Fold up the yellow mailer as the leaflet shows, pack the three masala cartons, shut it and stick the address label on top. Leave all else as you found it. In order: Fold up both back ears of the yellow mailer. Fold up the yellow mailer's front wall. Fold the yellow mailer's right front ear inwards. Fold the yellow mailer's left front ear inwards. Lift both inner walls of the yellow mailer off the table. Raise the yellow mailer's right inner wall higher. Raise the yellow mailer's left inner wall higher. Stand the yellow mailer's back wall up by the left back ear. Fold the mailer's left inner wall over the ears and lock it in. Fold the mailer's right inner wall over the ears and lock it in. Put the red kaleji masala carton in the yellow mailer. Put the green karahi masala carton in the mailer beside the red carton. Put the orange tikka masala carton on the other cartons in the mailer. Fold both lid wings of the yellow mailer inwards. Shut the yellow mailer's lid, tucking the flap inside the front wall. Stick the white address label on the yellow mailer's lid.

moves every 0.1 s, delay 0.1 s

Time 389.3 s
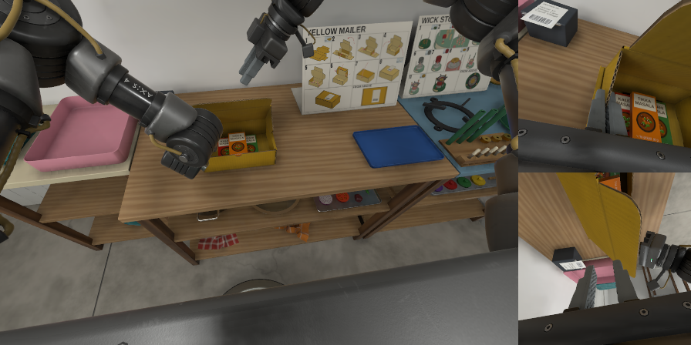C555 R488575376442582500513508401025e579520338 L457615367488553584599498516002e433528322 E492555

R490500499
hold
hold
R501506500500499500540
R502511500500499500540
R502515501500499500540
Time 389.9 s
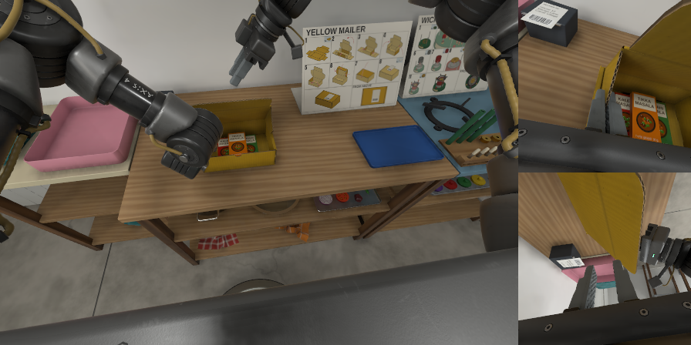C555 R485576375442581499513509401026e577522339 L457615367487553584599498516002e432528323 E492555

R502516500500499500540
R502518496501499500532
R502520492503499500500
R502523489506500501500e515510500
R503526489508500501500e517512500
